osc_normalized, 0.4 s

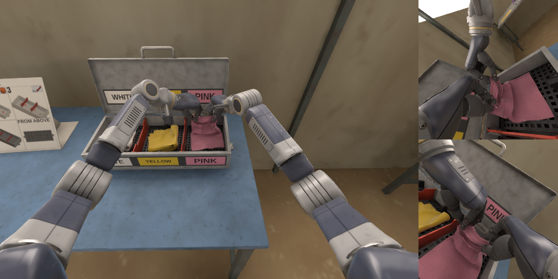R 722 -19 138, 21 21 -95, 91 32 27, 0, tips 15 36 125, 24 50 126, 2 47 125, -10 43 56, -22 42 51. L 715 59 140, 31 -14 -94, -37 89 -25, 0, tips 13 -40 126, 25 -49 125, 8 -54 126, -10 -43 56, -22 -42 51. Base. Head 0 45. Camera 117 0 616, 70 0 -71, 0 -100 0

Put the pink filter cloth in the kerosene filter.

[-0.120, -0.012, -0.042, -0.005, 0.067, 0.001, 1.00, 0.000, 0.000, 0.000, 0.000, 0.000, 0.000, 0.000, 0.000, 0.000, 0.000, 0.000, 0.000, 0.000, 0.000, 0.000, -0.125, -0.013, -0.059, 0.038, 0.096, 0.050, 0.99, 0.000, 0.000, 0.000, 0.000, 0.000, 0.000, 0.000, 0.000, 0.000, 0.000, 0.000, 0.000, 0.000, 0.000, 0.000, 0.000, 0.000, 0.000, 0.000, 0.000]
